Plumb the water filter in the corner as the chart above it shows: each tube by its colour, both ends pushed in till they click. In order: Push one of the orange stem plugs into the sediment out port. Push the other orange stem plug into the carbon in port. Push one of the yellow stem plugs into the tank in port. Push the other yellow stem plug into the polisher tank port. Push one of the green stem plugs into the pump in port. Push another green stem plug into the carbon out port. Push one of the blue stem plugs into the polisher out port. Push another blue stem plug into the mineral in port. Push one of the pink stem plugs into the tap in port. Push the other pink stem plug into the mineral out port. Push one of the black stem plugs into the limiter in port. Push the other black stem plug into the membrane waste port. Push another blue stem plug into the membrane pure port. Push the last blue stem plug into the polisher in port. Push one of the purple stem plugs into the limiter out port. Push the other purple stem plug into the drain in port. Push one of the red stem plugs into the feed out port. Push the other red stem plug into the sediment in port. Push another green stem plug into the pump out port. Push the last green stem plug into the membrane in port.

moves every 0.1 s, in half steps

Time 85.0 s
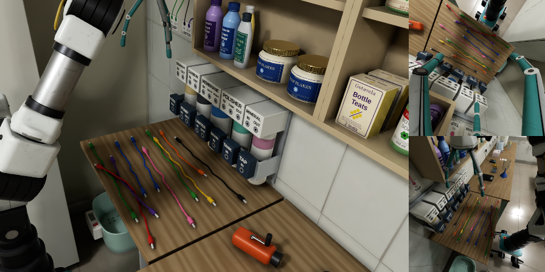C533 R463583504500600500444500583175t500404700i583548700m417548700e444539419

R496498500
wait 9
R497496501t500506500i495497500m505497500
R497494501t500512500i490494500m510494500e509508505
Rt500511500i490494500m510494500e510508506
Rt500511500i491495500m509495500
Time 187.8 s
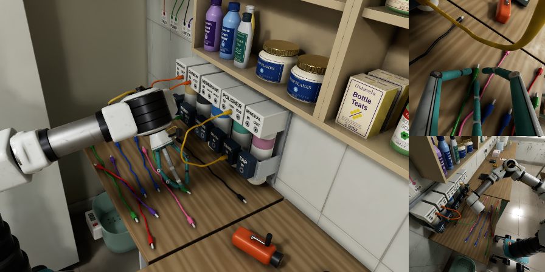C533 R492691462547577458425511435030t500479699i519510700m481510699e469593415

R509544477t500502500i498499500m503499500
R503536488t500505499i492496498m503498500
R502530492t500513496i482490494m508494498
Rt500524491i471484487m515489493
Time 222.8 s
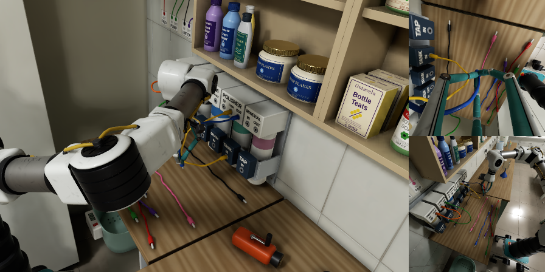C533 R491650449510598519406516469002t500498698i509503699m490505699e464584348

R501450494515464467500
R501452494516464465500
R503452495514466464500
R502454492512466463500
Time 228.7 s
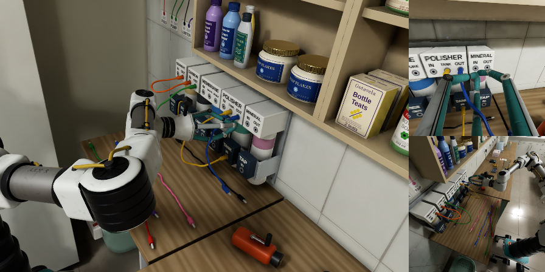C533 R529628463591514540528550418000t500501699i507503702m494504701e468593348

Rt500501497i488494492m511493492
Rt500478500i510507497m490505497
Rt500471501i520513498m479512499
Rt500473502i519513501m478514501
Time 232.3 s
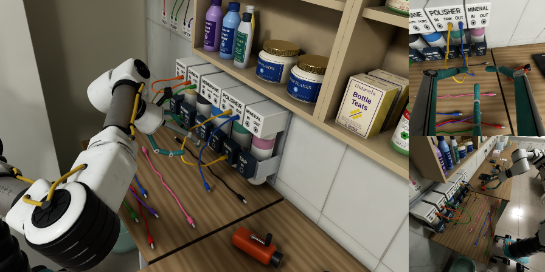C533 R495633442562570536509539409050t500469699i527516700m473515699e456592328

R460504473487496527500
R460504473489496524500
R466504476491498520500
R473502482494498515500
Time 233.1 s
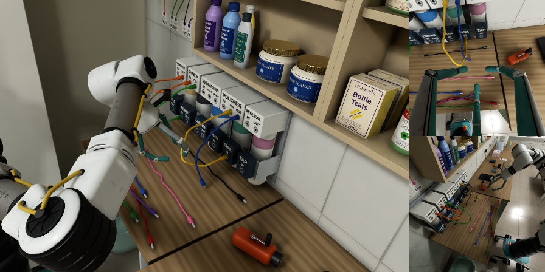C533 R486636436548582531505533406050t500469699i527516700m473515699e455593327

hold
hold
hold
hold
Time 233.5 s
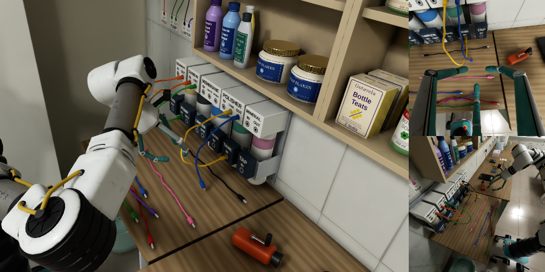C533 R486636436548582531505533406050t500469699i527516700m473515699e455593327

hold
hold
hold
hold
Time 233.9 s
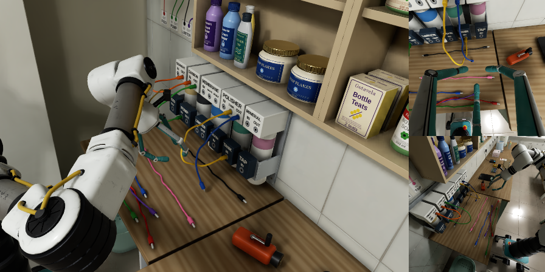C533 R486636436548582531505533406050t500469699i527516700m473515699e455593327

hold
hold
hold
hold
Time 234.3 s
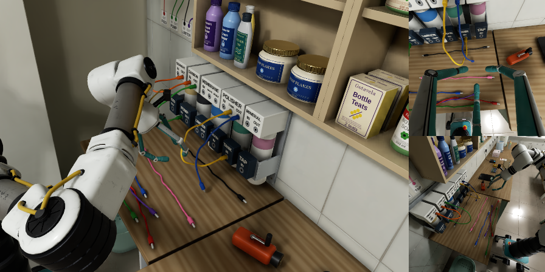C533 R486636436548582531505533406050t500469699i527516700m473515699e455593327

hold
hold
hold
hold
R490492497503508502500t500501500i498499500m502500500
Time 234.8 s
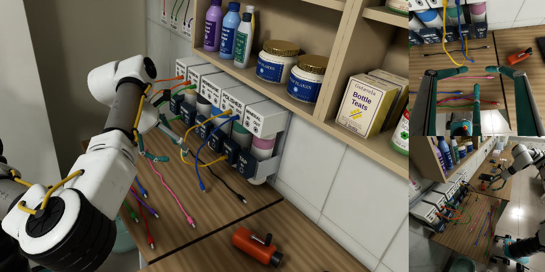C533 R486636436548582531505533406050t500469699i527516700m473515699e455593327

R485490494506516506500t500505500i496498500m504498500
R485506494510526510500i496498500m504498500
R490528497513534514500i496497499m504497499
R497548501514538515500t500509498i488493497m512493497e502508501
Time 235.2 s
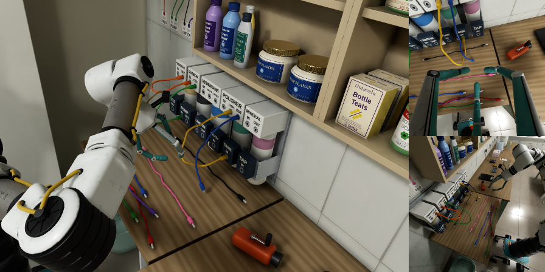C533 R485637435548583530493538408040t500473699i523513699m477513699e455593327

R501556503515542518500t500500501i501500500m500500501
R502556504516544516500t500498501i504502501m497502501
R501556505516544516500
R501556505516544516500m498501500
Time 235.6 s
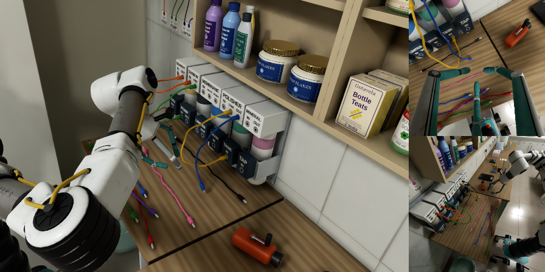C533 R485646435547585526468544416039t500474700i522513699m478513699e457594329

R501554505516544516500
R501552505517546514500
R502550504515546513500
R503548506515546513500
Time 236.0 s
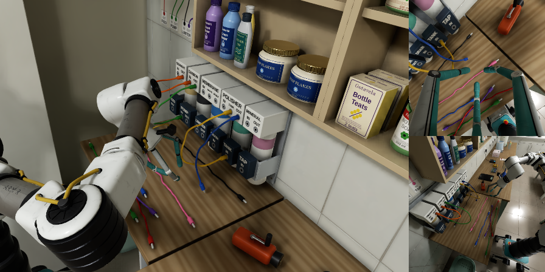C533 R486655435545586522445547431039t500474700i523513699m477513699e459595331

R503548506515546513500e510502515
R507546508515546513500
R508544509515546513500
R509542512515546513500
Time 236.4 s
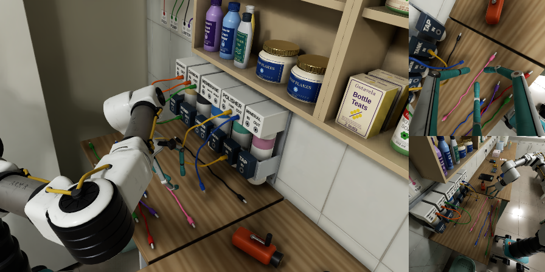C533 R487663436544588518426547451039t500474700i523513699m477513699e461595335

R512540516515546511500
R515538518515546511500
R518536522515546511500
R523536525515548511500
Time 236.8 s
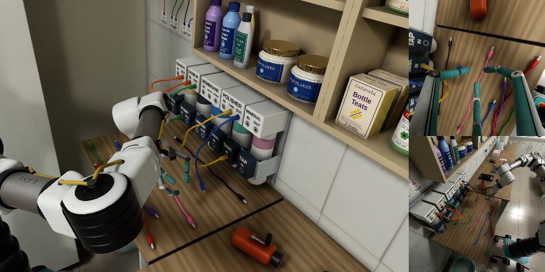C533 R490670439542589515414545475039t500474700i523513699m477513699e464595340

R526534527514548508500
R530534531514548508500e521504544
R535532536514546508500e520502549
R541532542514546508500e521500556
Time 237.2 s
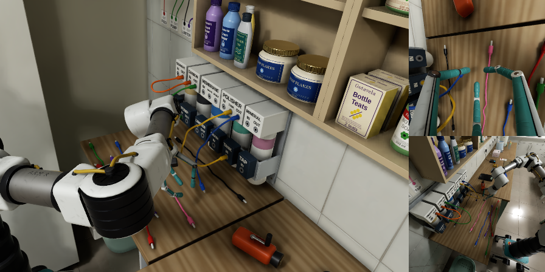C533 R495675443541591511409541502039t500474700i523513699m477513699e468595348

R543532546512544507500e522506554
R541532545509534505500e520510553
R536528537507522504500e515514541
R524518526
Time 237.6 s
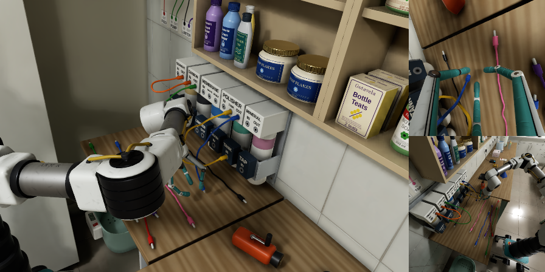C533 R502681449539592507410537523039t500474700i523513699m477513699e471596357

R514510515503504499500
hold
hold
hold
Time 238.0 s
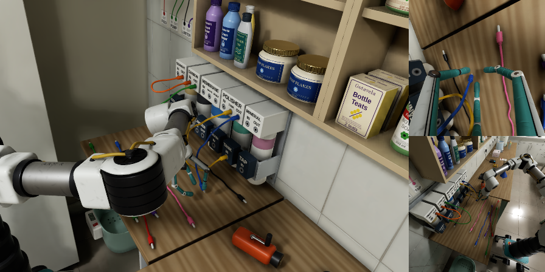C533 R504683451540591508410537525039t500474700i523513699m477513699e472597359

hold
hold
R500496507501500505500t500501500
R505494515504498509500t500507498i493496498m507496498
R507492520505498515500t500503500i498499500m501499500
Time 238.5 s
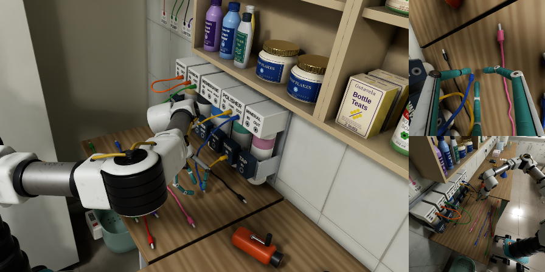C533 R504682452537592509409534525031t500479699i519511698m481511698e472597359

R509492521507498516500t500503499i496498499m503498499
R512492523508498514500t500510498i488493497m512493497
R514492524506498510500t500502500i498499500m501499500
R511492520t500496501i504503502m496502502
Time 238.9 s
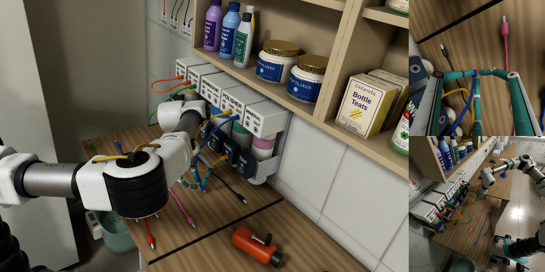C533 R506682456530594513407527524021t500483698i514508698m486509698e473598359

R507494516t500493502m491504503
Rm494502502
hold
R499498502
Rm500499500
Rm500498500
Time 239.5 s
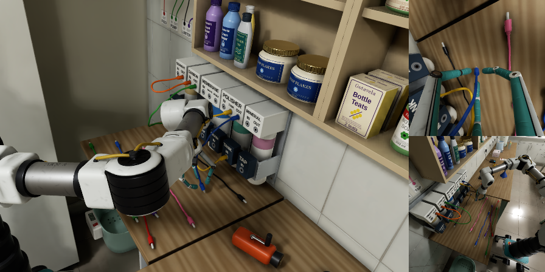C533 R507681458530595513407526524033t500478700i519511699m478512700e473599361

Rm501498500
Rm501498499
Rm501498499
R499500502
R502504501
Rt500502500i499499500m502499500
Rt500507498i492495498m508495498
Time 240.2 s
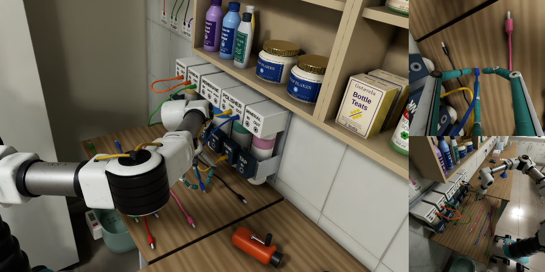C533 R507682458530595513407526524031t500478700i519511699m480511699e473599361

R500500500t500502500i498499500m502499500
hold
Rt500503501i498499501m502499501
R497498501t500505500
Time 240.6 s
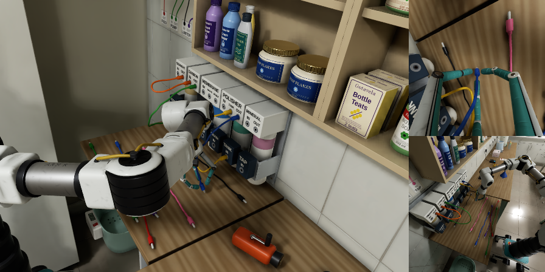C533 R508682458530595513407526524024t500482700i515509699m484510699e473599361

Rt500506500i496497500m504497500
Rt500505500i496497500m504497500
Rt500505500i496497500m504497500
Rt500505500i496498500m504497500
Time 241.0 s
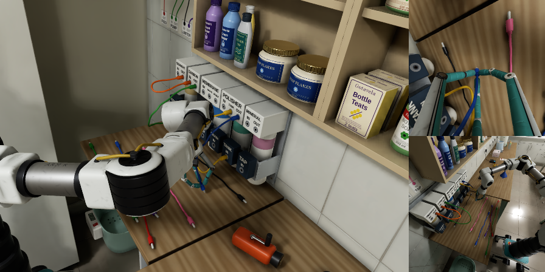C533 R507682458530595513407526524010t500490700i510505699m490507700e473599361

Rt500505500i496498500m504497500
Rt500505500i495498500m504497500
Rt500505498i493496498m506495498
Rt500514494i483490492m517489492
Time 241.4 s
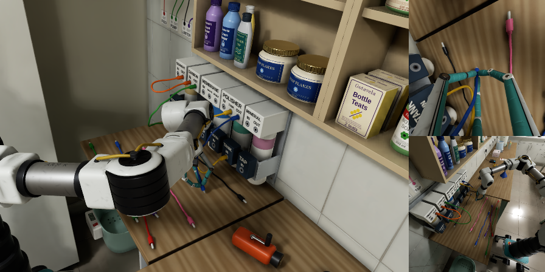C533 R507682458530595513407526524005t500493700i508504700m492506700e473599361

Rt500521491i474485487m526484487
Rt500523490i473485486m528483486
Rt500519492i477488489m523485489
Rt500514495i485492493m517489493
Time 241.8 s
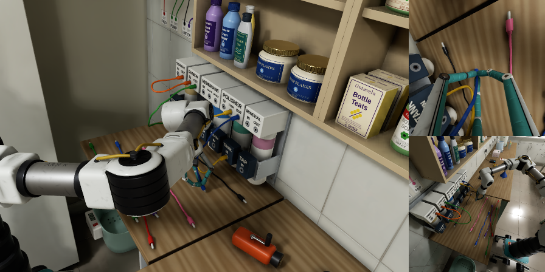C533 R507682458530595513407526524002t500494700i505502699m492506700e473599361

Rt500509497i491496497m510493496
hold
hold
R482484487
